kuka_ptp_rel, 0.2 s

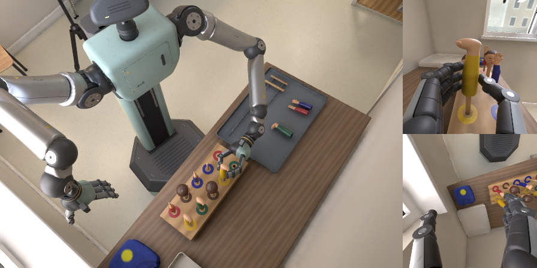R joints -5 141 11 103 -77 49 27, 431 -441 462, 0 0 -100, 0 100 0, 126, tips 0 -75 145, 23 74 147, 0 74 147, -23 74 147. L joints 34 46 -66 92 -10 36 132, 536 16 154, 22 -98 0, -97 -22 -3, 27, tips 0 23 145, 23 -20 146, 0 -21 147, -23 -21 147. Torso joints 770. Base. Camera 882 -292 1454, -37 24 -90, 64 76 -6

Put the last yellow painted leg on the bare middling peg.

L: PTP_REL {A1 -0.13, A2 -0.31, A3 -0.14, A4 -0.75, A5 0.00, A6 0.45, A7 -0.37}
L: GRIP(12.1)
